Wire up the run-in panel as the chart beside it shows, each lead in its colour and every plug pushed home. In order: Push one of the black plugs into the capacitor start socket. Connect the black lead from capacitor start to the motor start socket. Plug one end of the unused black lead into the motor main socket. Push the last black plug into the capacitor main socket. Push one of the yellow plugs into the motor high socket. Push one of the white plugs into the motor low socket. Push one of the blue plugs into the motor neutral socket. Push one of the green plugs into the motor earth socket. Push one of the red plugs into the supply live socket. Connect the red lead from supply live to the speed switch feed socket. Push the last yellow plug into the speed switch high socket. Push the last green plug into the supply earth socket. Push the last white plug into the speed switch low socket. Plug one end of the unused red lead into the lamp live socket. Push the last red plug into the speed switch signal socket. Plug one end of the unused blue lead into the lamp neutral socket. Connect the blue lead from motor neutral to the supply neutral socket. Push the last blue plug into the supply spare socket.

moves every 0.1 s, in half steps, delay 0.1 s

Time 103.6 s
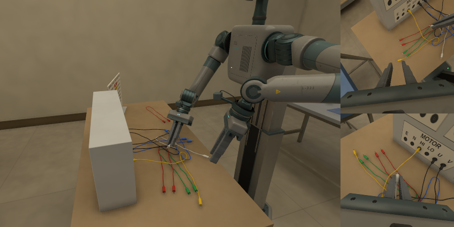C523 R500636464464582456422500563012e535611572 L538602392466594507520499598034e640525361

R457488507499550501500
R456488509499550501500e513496444
R455490507500550500500
R439498500501548501500
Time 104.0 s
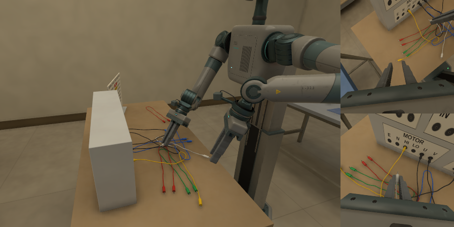C523 R492634465453582468443500582012e539612564 L538602392466594507520499598034e640525361

R421510492501542501500
R406526482501532501500
R397538476
R396544472499508501500
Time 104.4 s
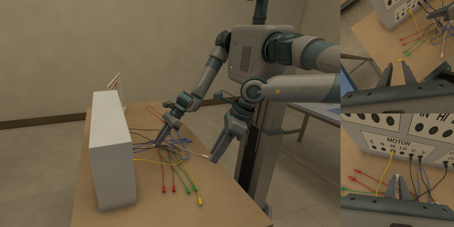C523 R481636464447582481465499594012e538609554 L538602392466594507520499598034e640525361

R400542471e457464466
R412530474
R430516478
R455504485
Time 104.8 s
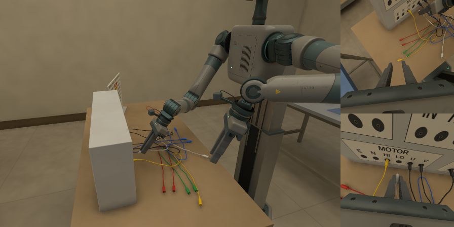C523 R464643459446582483469499595012e532604548 L538602392466594507520499598034e640525361

R478498494
hold
hold
hold
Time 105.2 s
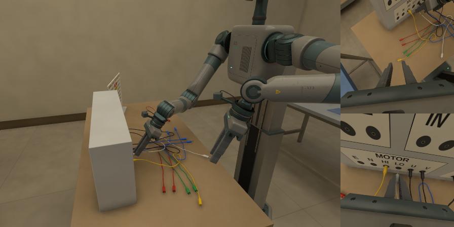C523 R458644457446582482468499595012e530601546 L538602392466594507520499598034e640525361

hold
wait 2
R497498500
R490496498
R486496497
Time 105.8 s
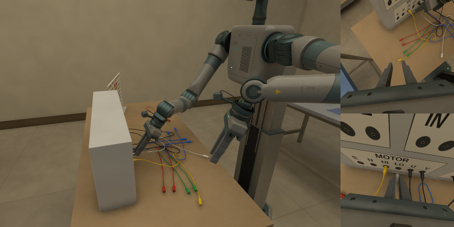C523 R458644457445582482468499595012e529601546 L538602392466594507520499598034e640525361

R483496497
R485498495
R486498497
hold
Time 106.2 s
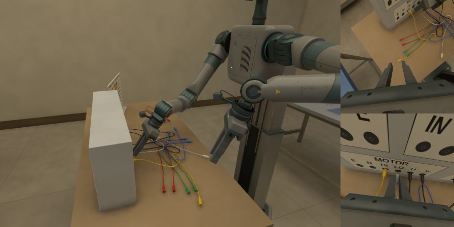C523 R455644456446582482468499595012e528600544 L538602392466594507520499598034e640525361

hold
hold
hold
hold
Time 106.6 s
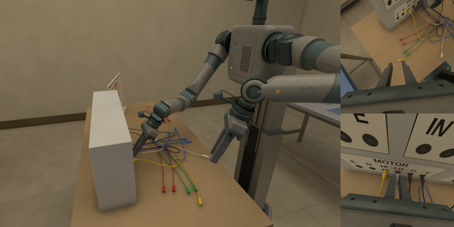C523 R454644456446582482468499595012e528599544 L538602392466594507520499598034e640525361

R490498498
R482498495
R478498494
R478498494
